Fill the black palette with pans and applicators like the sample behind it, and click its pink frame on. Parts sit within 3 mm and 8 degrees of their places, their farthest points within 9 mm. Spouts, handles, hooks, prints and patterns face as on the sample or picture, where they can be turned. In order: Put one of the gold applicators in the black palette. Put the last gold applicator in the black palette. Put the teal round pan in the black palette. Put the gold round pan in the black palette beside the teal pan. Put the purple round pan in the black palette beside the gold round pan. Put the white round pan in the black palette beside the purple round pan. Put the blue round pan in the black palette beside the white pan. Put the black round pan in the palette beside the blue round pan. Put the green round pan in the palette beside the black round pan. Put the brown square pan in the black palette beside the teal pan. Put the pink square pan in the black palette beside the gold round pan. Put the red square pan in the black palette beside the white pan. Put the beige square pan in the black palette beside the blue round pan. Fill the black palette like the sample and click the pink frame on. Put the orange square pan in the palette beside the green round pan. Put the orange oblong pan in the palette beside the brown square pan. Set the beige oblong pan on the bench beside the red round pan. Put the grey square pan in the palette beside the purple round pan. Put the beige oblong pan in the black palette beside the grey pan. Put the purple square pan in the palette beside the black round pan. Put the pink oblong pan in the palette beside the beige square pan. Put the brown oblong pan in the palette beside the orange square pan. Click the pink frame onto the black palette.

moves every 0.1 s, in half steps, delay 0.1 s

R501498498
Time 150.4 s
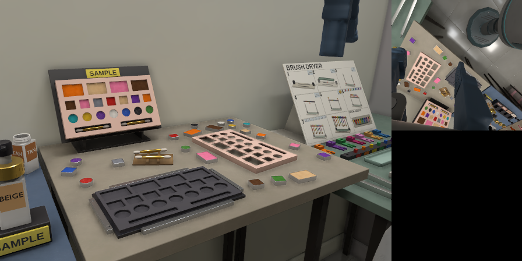C517 R554507375500600499446500416090e555385299

B501496500
B505484500
B509469500
B513455501
R503500505 B516446501
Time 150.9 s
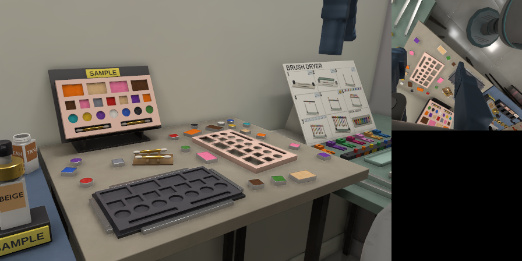C517 R556507383501600500446500416090e557386305

B517442501
B516445500
B514453500
B510465500
B506481501
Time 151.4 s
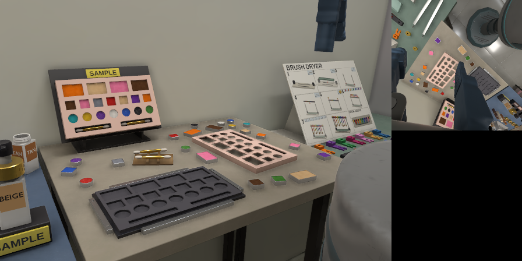C517 R564507410500600499446499416090e565385331

hold
hold
hold
hold
hold
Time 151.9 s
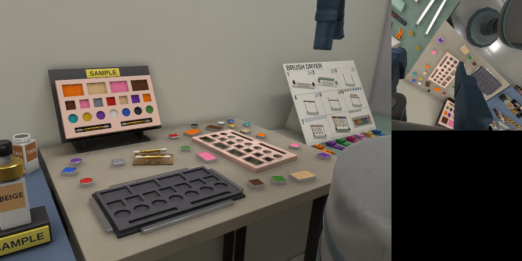C517 R564507412501600500446500416090e566385336

hold
hold
hold
R501502498
R501510498e501512504
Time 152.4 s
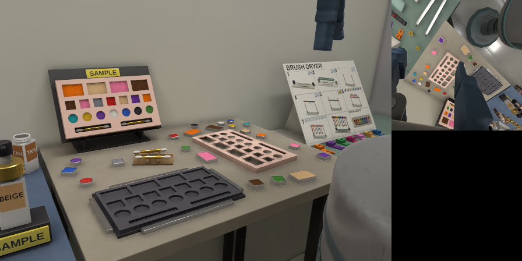C517 R564507413500600499446500416090e566385336

R501522498e500526502
R499532496e500540500
R499542496e500546502
R501552498e499548506
R501552498e500548508
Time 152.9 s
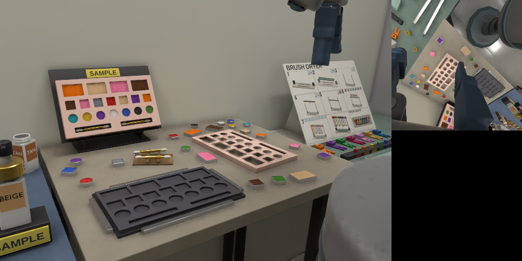C517 R564515413500600499446500416090e566392336

R501548498e499546506
R499540496e500544502
R501540496e500544502
R501540496e500544502
R501540498e500544502
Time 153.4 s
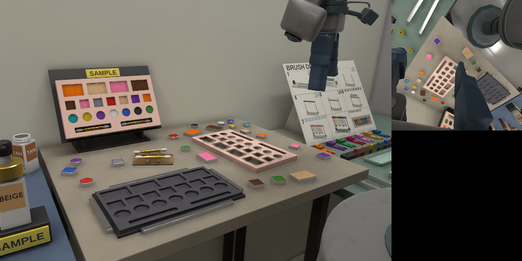C517 R564528413500600499446500416090e566404337

R500540498e500544502
R500542498e500544502
R501542496e500544502
R501540496e500544502
R501538496e500544500
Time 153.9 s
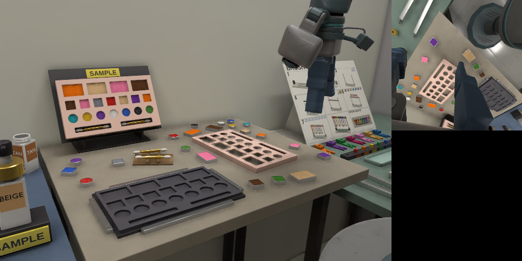C517 R564539413500600499446500416090e566415338

R500538498e500544500
R500540498e500544502
R501540498e500544502
R501538498e500544500
R501530498e501542494
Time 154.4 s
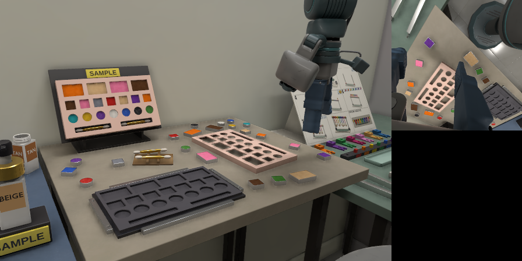C517 R564550413500600499446500416090e566426337

R500518498e501530494
hold
hold
hold
hold
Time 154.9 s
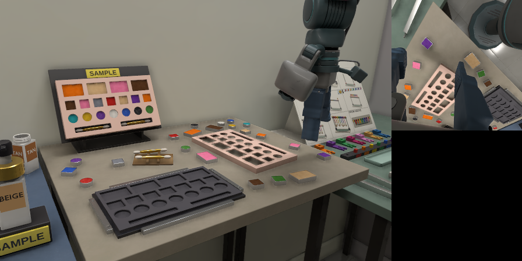C517 R564553413500600500446500416090e566432336

hold
R487500497500504500495
R466502496498510499500
R431506496496518499500
R403508496493524497500
R388510496491530498500
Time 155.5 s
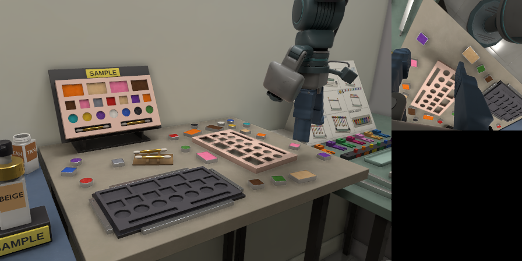C517 R557554413501600498441499419085e564432338

R386510496492530500500
R388512496492530502500
R386510496492530502500
R386510496490532502500
R386510496490532502500
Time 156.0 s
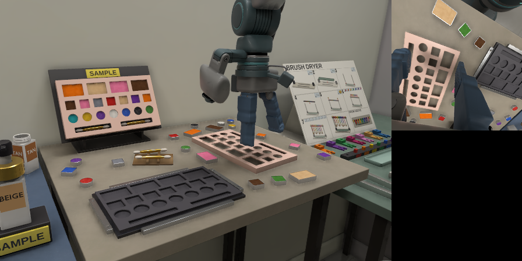C517 R529557412502600491422495438085e553436345

R387510498492530502500
R384510497492530502500
R384508497493532504500
R386506496491532504500
R387506498491532506500
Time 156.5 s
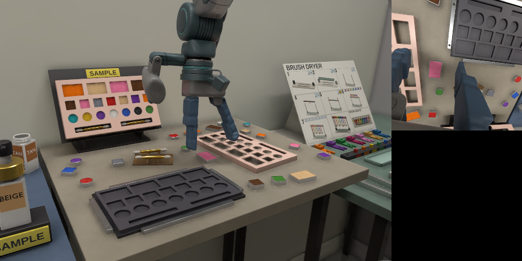C517 R499560412498599483408492462085e540443353

R390506497493530506500
R405508498495526505500
R423506498495520503500
R448506498497514503500
R469504499499510502500
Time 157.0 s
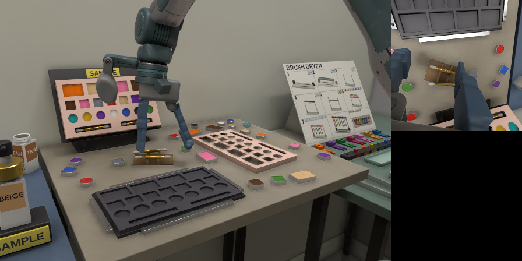C517 R474563411491597478402488485085e528451358

R487502499
hold
R500496498500500502500
hold
R501498498
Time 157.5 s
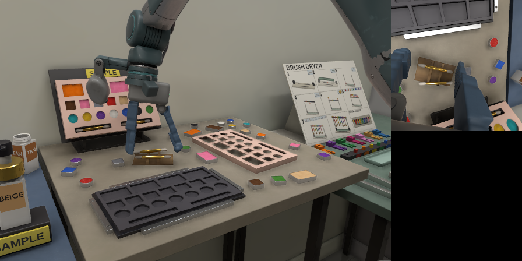C517 R470564411490597478401487490085e526453359

R502502500
R500506502
R501508504500498500500
R501510504
R502510501
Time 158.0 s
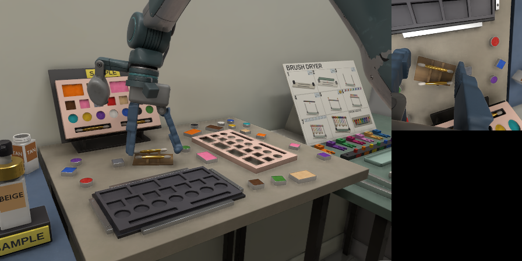C517 R470565412489597478401487489085e526454360

R502508500
R502506500
hold
R500500498
R499498496500500502489
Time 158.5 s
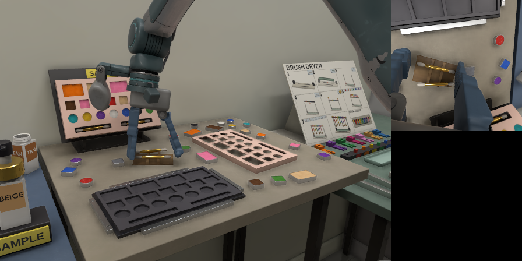C517 R470567413489597478402487489085e525455361

hold
R501498498
hold
hold
hold
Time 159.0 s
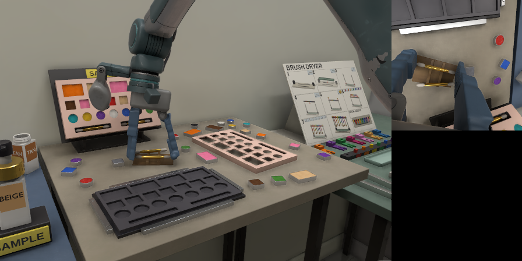C517 R470568413489597478402486489077e526455361

R500498498500500500496
R500496498
R501490498
R503482495
R505472485502496500500
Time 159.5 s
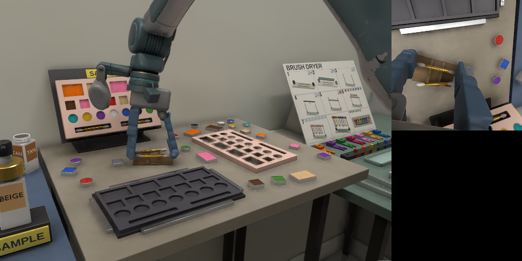C517 R470567413489597478402486489077e526455361

R507466468500492500500
R512470438500486500500
R516480412500482500500
R519490399500478500500
R519496399500478498500
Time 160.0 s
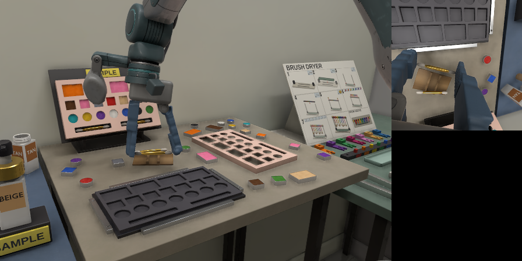C517 R472561400491597477403486479077e529447353

R521498398498478499500
R521498398498478500500
R521498398498478500500
R519500399498478500500
R520508401500478500500
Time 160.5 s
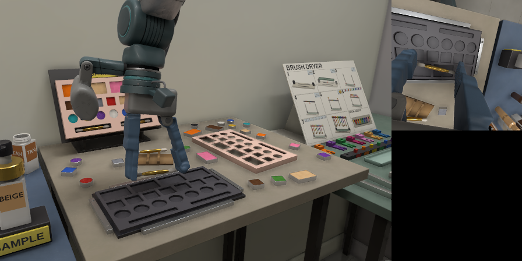C517 R478561374496597476409486460077e533439339

R520514403500478500500
R519514415498482500500
R515510433498484500500
R510506456498490500500
R506504472500494500500
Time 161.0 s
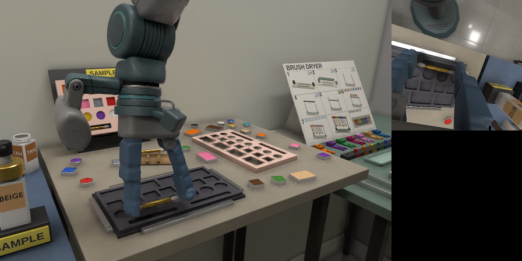C517 R482564353500597475417486446077e536435329

R503502487
hold
hold
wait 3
R503496497
hold
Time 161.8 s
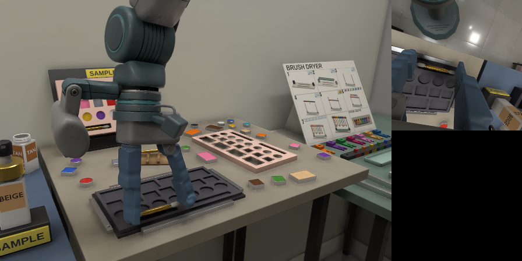C517 R482565351500597475418486444077e536434327

hold
hold
R497498503
R496498507
R496502507
R499504504
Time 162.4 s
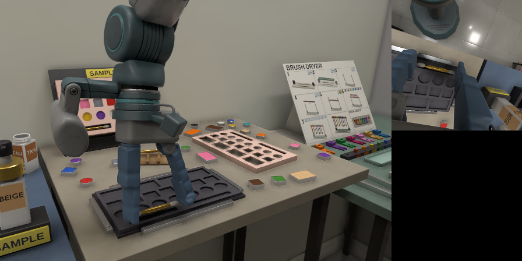C517 R482565352500597475418486444077e536434328

R500506500
R500506500
hold
R502502500
hold
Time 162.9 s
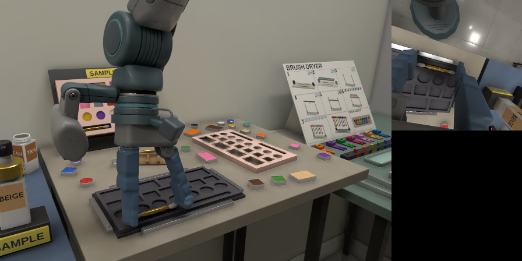C517 R481567352500597475418486444077e535435329

hold
hold
R500498498500500500510
R500498498500500500508
hold
R502498500
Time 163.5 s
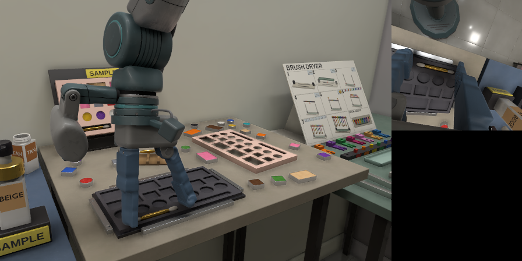C517 R481567352500597475418486444087e534435329

R502494500
R502488500
R501478506500502500500
R498470519
R492470545500504500500
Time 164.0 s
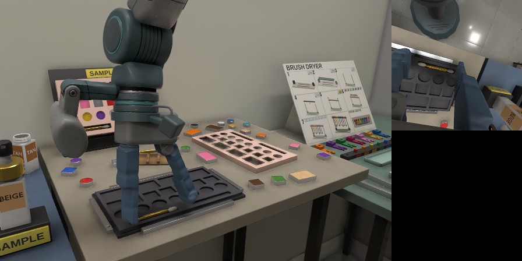C517 R481565353500597475418486445085e536435328

R485480577500508500500
R482490599500512500500
R482494605500512500500
R481496603500512500500
R481498603502512500500
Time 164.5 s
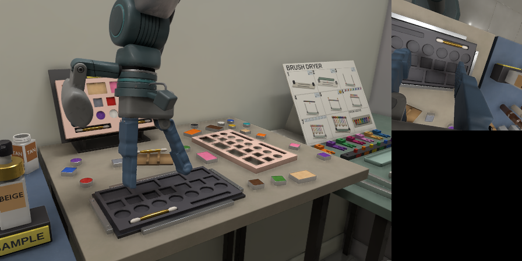C517 R477561372498597475414486451085e533438337

R479498604502512500500
R479498604502512500500
R479500604502512500500
R481502603502512500500
R483506594502512501500
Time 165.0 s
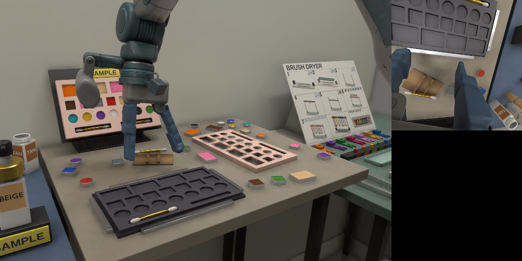C517 R472561399496597475409486461085e527448353

R485508577502510501500
R489508556
R492504535500504500500
R496502517
hold
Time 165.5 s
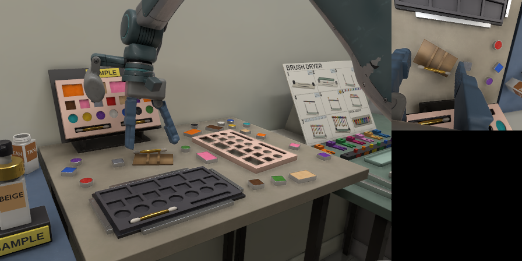C517 R468563417494597475407486467085e523458364

hold
hold
hold
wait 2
R499496496
hold
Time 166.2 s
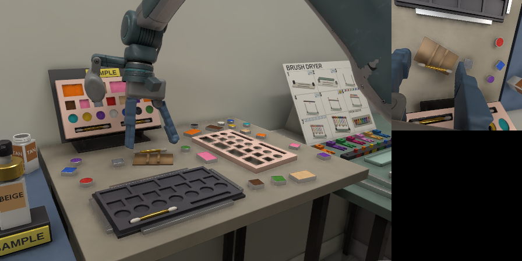C517 R468563418494597475406486468085e523459365

hold
hold
R502502500
R500506502
R499510502
R499510502
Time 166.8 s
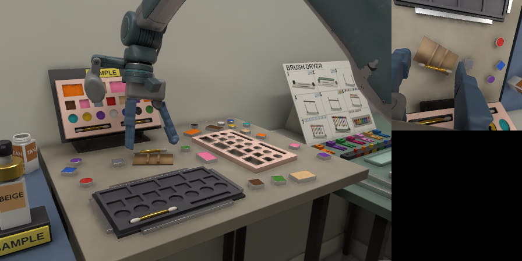C517 R468564419494597475406486468085e523459365

R500510500502500500500
R502508500
R501506498
hold
R500500498
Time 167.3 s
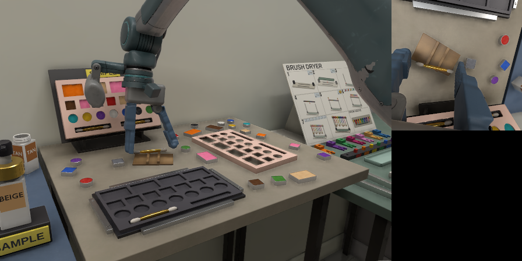C517 R468567419494597476406487468085e522461366

R499498496500500500489
hold
hold
hold
hold
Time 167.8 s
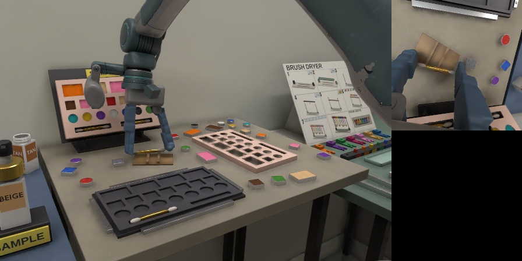C517 R467567419495597476406487468076e522461366

hold
R501490498
R503480497
R509470488500498500500
R518468473500496500500
R535474447500492500500
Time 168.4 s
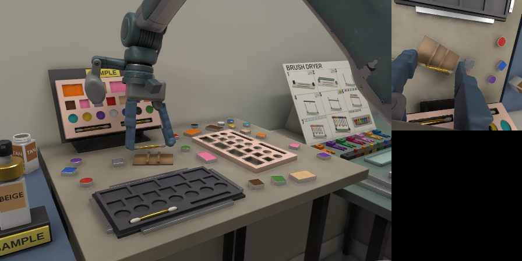C517 R469564418495597476407487467076e523459365

R550482424500490500500
R558490414500488500500
R558494414500488500500
R558498414500488500500
R558498414500488498500
